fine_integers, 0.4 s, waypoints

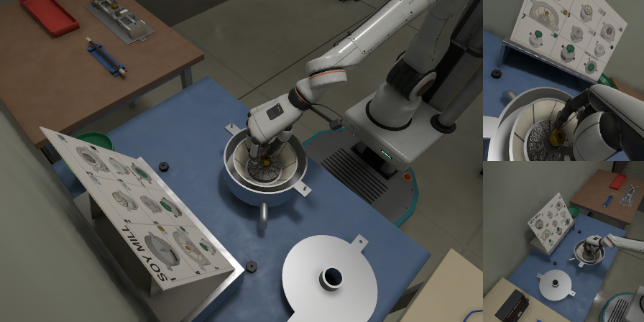R 624 -74 130, 0 0 -100, 94 -35 0, 9, tips 5 46 176, 38 89 178, 10 63 99, -14 59 88, -31 58 80. Base. Camera 1032 284 888, -37 -42 -83, -78 62 4
62440,-7392,13039,25759,17938,43,852,483,4630,17591,3804,8950,17810,965,6275,9907,-1414,5908,8829,-3061,5776,7978,0,0,0

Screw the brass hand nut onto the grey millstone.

62430,-7405,13025,25764,17933,39,0,1433,6671,17317,3294,6822,17275,964,6269,9834,-1418,5901,8837,-3011,5785,7986,-8,6,-2
